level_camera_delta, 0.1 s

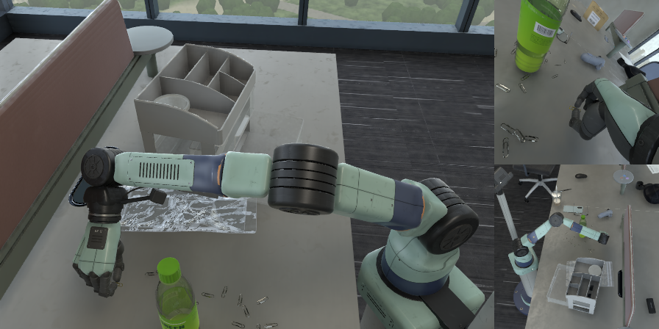R -264 721 456, 0 100 -9, -12 -9 -99, 0, tips 18 36 106, 19 54 108, 7 44 68, -10 41 61, -21 40 55. Camera 776, 0 66 75, 100 0 0

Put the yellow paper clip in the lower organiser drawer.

R524489530499507540501t500501500i500499498m500500500r500499501l500500500
